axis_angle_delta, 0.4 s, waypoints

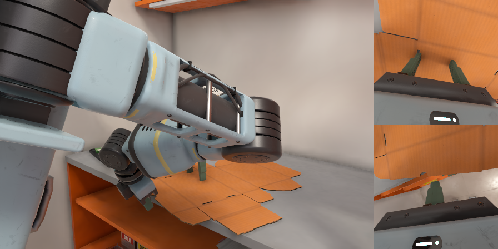R 380 45 -2, 47 18 -86, -7 -97 -24, 0. L 605 89 16, 9 -2 -100, -24 -97 0, 71. Base. Camera -48 -559 361, 67 71 -20, 73 -69 -1

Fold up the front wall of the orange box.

right position: 2.3 -0.6 0.7; rotation: 0.41 0.91 -0.04 0.1
left position: -0.2 0.3 -1.2; rotation: 0.04 0.91 0.42 0.5; gripper: 7.1
base: 0.0 0.0 0.0
